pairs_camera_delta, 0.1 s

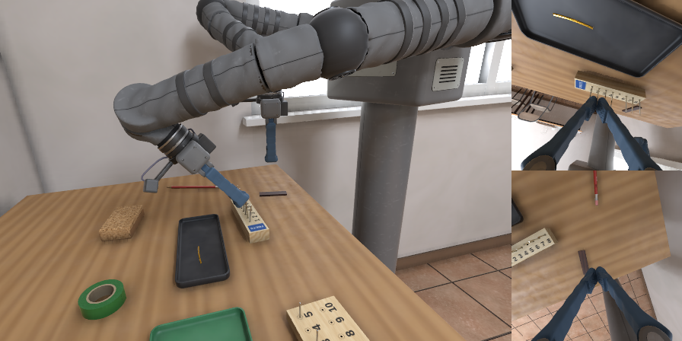R 43 -37 788, 5 92 38, -1 -38 92, 0. L -34 58 601, 65 64 41, -36 -21 91, 1. Camera 1128, -5 -94 -33

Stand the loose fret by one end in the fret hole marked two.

R: position x=+0 y=+0 z=+0 | L: position x=+0 y=+6 z=+2 grip=-1
